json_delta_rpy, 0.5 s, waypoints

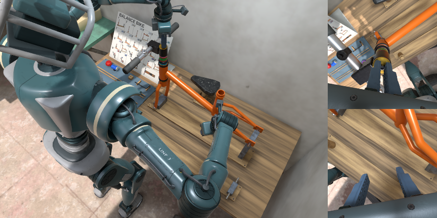R 318 -427 258, 26 26 -93, 71 -70 0, 54. L 458 -91 458, 1 -1 -100, -75 -66 0, 9. Base. Camera -185 -549 1106, 47 33 -82, 58 -81 0

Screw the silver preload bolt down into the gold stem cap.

{"right": {"position": {"x": -0.6, "y": 0.9, "z": 0.8}, "rotation": {"roll": -0.1, "pitch": -0.1, "yaw": 0.0}}, "left": {"position": {"x": -1.9, "y": 3.6, "z": -0.1}, "rotation": {"roll": 0.7, "pitch": 0.5, "yaw": -63.4}, "grip": 0.00}, "base": {"forward": 0.1, "left": 0.0, "turn_left": 0.0}}
